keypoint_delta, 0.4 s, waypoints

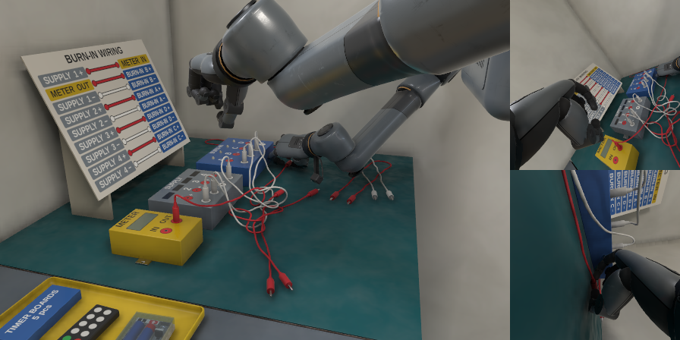R 91 417 1172, 6 68 73, -91 -27 32, 7, tips 16 30 107, 25 63 109, 6 44 75, -13 40 66. L -60 163 687, -20 89 40, 42 45 -79, 7, tips 17 -30 108, 25 -63 109, 6 -44 75, -13 -40 66. Base. Camera 424, 0 35 94, 100 0 0

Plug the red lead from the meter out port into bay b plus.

R501503501496500502504503499t502503500i500495500m500500500r500500500 L500500500501502497497498504t500500500i500500500m500500500r500500500 B500500500
